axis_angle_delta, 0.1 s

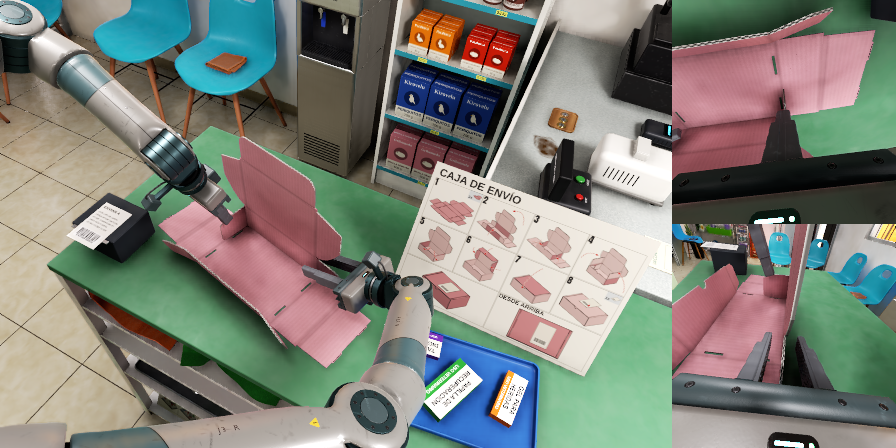R 701 -106 46, -3 91 -42, 100 3 0, 40. L 636 117 77, 36 1 -93, -4 100 0, 0. Base. Camera 236 -523 888, 52 41 -75, 67 -74 6

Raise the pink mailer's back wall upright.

right position: 0.0 1.5 -0.7; rotation: -0.13 -0.28 -0.95 0.1
left position: 0.1 0.1 -0.4; rotation: 0.09 1.00 0.01 0.4
base: 0.0 0.0 0.0
